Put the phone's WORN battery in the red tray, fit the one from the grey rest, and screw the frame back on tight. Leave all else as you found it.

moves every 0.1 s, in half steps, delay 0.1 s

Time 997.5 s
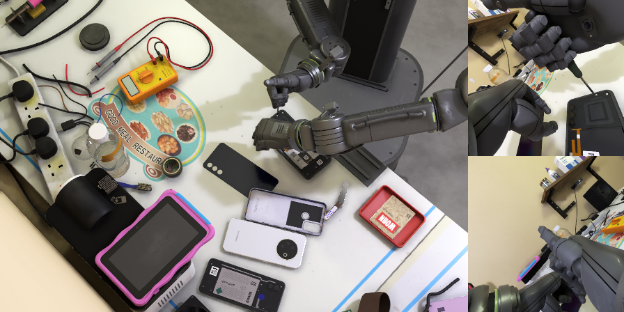C567 R518812405501492400401484501000t559578567i519536549m505534543r490533539l477530541e515817517 L510836401480598507592521468006t513474604i513447605m506463563r492466555l482467550e610780402

R542498523500370500500
R540498529500368500500
R533500536501368502500
R524504542501368502500
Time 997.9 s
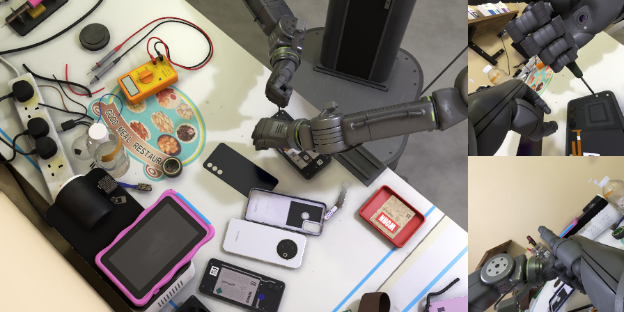C567 R528810410570490429428483432000t559578567i519536549m505534543r490533539l477530541e479805518 L510836401480598507592521468006t513474604i513447605m506463563r492466555l482467550e610780402

R509506546503370503500
R496508547504370505500
R488508548502370506500
R485510547503374507500
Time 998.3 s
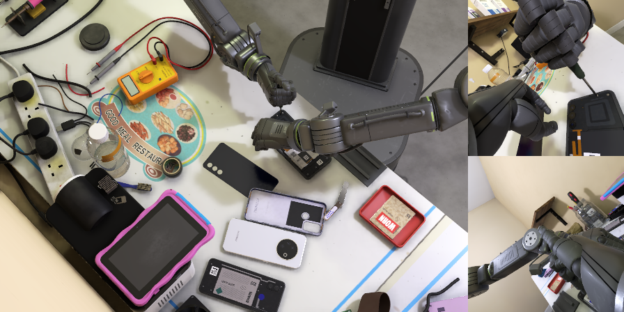C567 R531811419599489495493482402000t559578567i519536549m505534543r490533539l477530541e455783496 L510836401480598507592521468006t513474604i513447605m506463563r492466555l482467550e610780402

R487510536505408507500
R491508519505448507500
R497506508
R502504504
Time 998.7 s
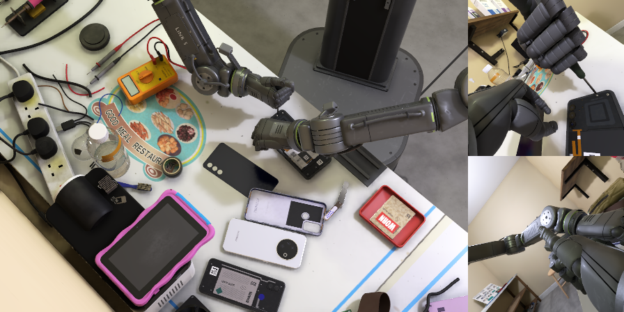C567 R529813425594492534533485407000t559578567i519536549m505534543r490533539l477530541e454777484 L510836401480598507592521468006t513474604i513447605m506463563r492466555l482467550e610780402

hold
R503504501
hold
hold
